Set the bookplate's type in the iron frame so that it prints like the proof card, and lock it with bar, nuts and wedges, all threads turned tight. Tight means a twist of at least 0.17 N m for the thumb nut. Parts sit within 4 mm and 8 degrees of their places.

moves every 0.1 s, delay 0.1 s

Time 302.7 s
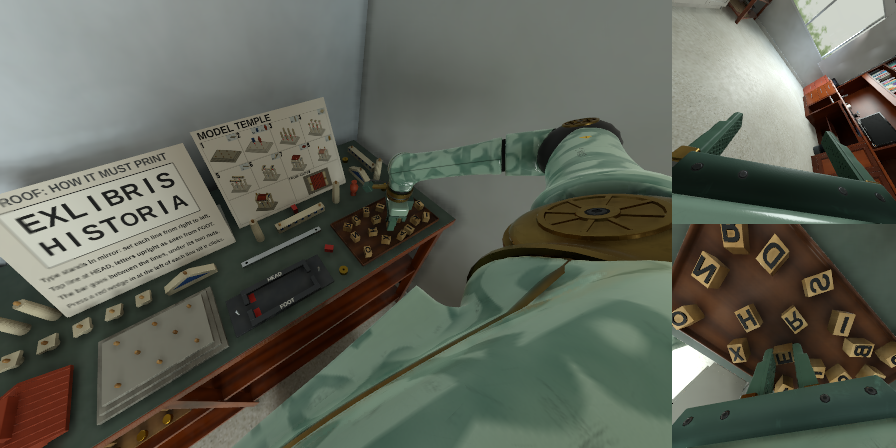C551 R542645365500600500505500600025e595556330 L442694152529524407434435462110e460619184 E462551

R493475496500498500500
R484471491500496500500
R469476482500492500500
R455487473500489500500
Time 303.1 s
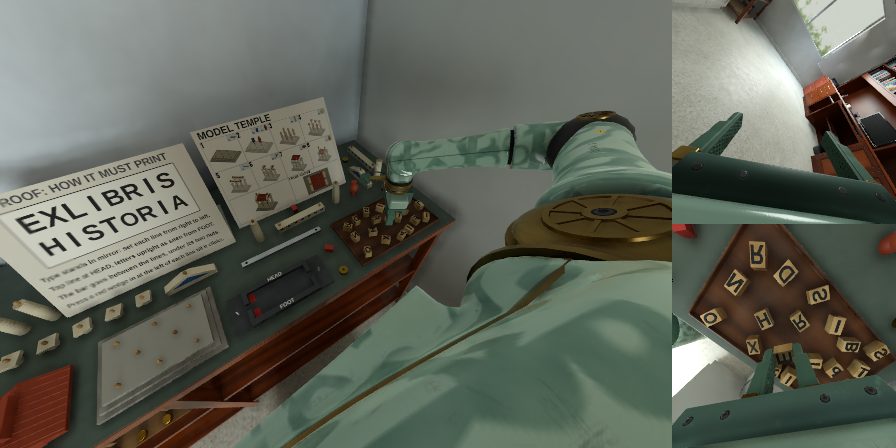C551 R538634362500600500501500600025e596553330 L442694152529524407434435462110e459619184 E462551

R446495468500487500500e471513518
R443498467500486500500
R443499466499485500500
R444500465499484500500
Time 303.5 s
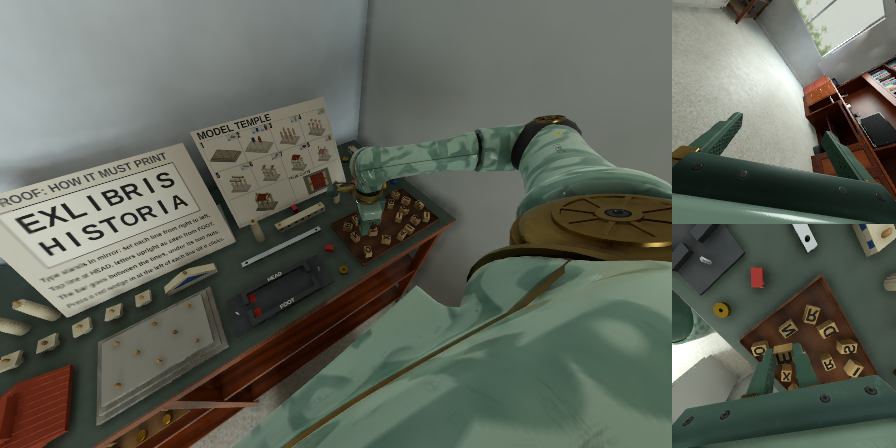C551 R515632349500600500482500598025e586557336 L442694152529524407434435462110e460619183 E462551

R444500466500484501500
R444500467500485501500
R445500467500486501500
R447500468500487500500
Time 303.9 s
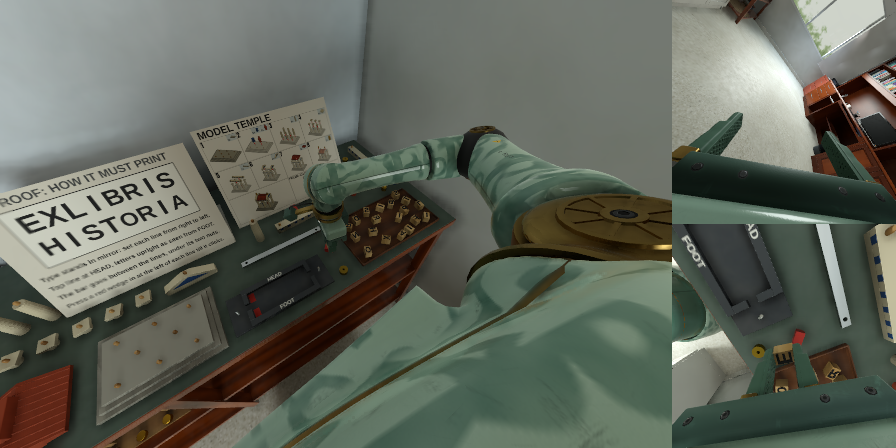C551 R492632335500600500461500592025e566565342 L442694152529524407434435462110e460619184 E462551

R456502473500490500500
R465505478500493501500
R481510488500496501500
R493512495
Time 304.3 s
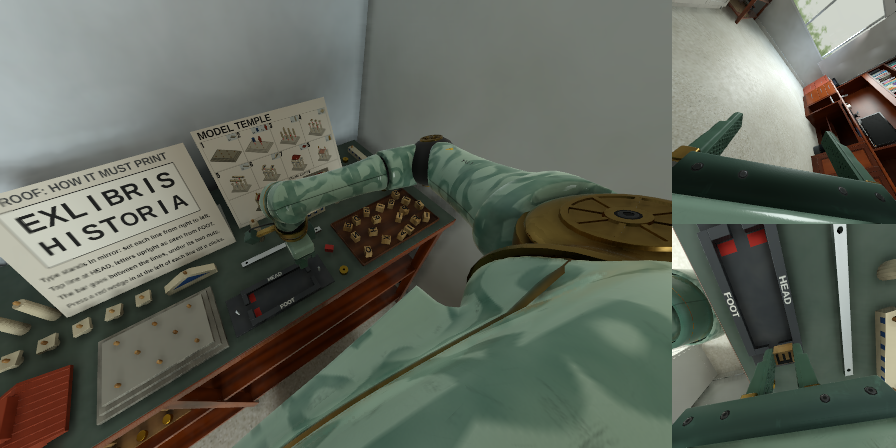C551 R475634324500600500449500586025e545570343 L442694152529524407434435462110e460619184 E462551

R499509499
L500500500
hold
hold
hold
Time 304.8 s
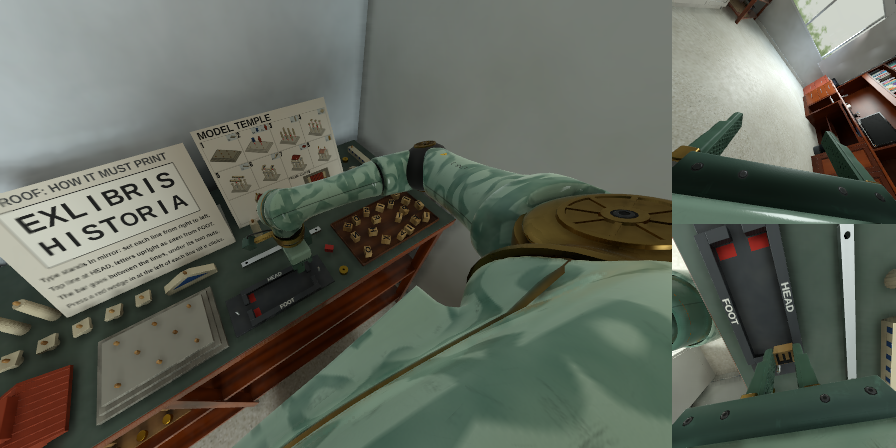C551 R474637324500600500448500585025e543572341 L442694152529524407434435462110e460619184 E462551

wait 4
R502505500
R503511500
R503514500
R501513500
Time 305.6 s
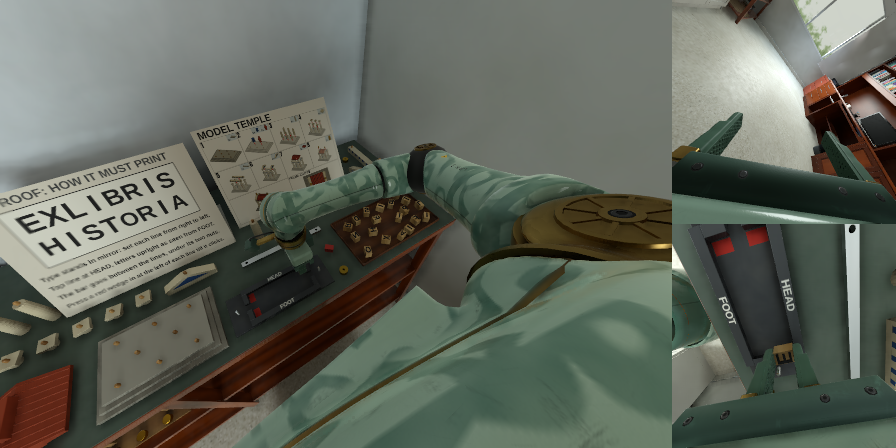C551 R475640324500600500448500585025e544573341 L442694152529524407434435462110e460619184 E462551

R500510501
R501507501
R501503502
R501501503
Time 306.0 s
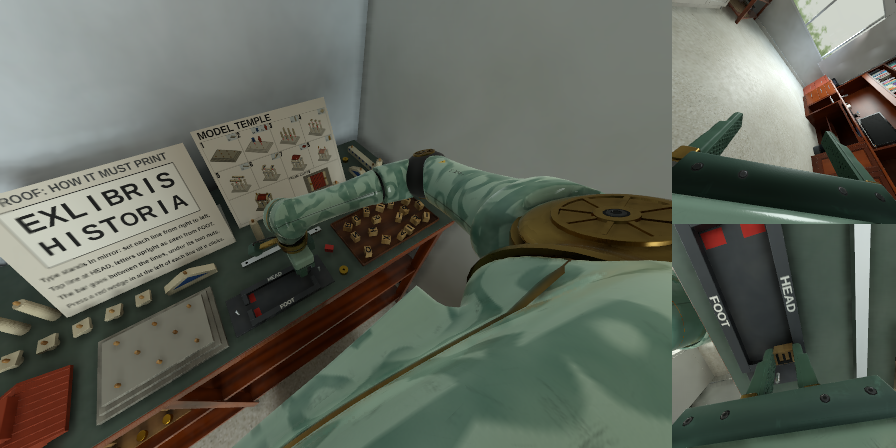C551 R475644324500600500448500585025e544575340 L442694152529524407434435462110e460619184 E462551

hold
hold
hold
R501500501500500500510
R501500501500500500507
